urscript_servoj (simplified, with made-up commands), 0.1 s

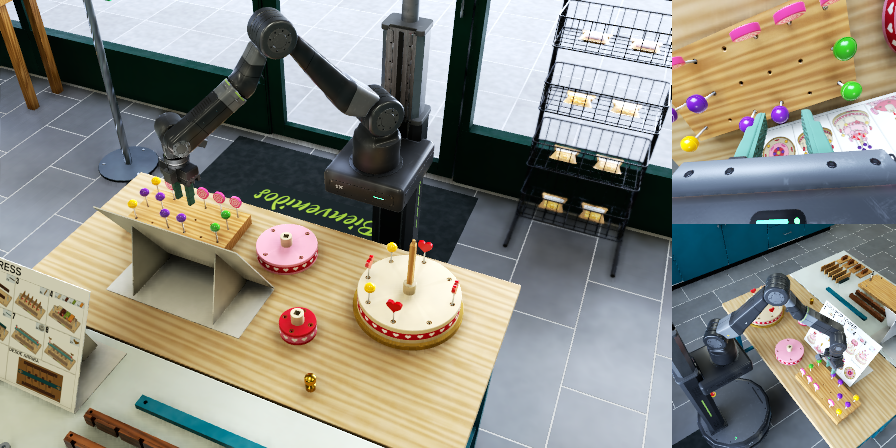R joints 38 52 71 1 57 -27, 482 -409 154, 0 1 -100, 20 98 1, 40. Torso joints 531. Base. Camera 1646 633 1346, -68 -33 -65, -43 90 -1
servoj([0.6623, 0.9052, 1.2349, 0.0126, 1.0021, -0.4635])
rq_move(163)
set_torso([0.531])
set_base([0.000, 0.000, 0.0000])

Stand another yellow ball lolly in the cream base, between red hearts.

servoj([0.7186, 0.9863, 1.0714, 0.0052, 1.0761, -0.4937])
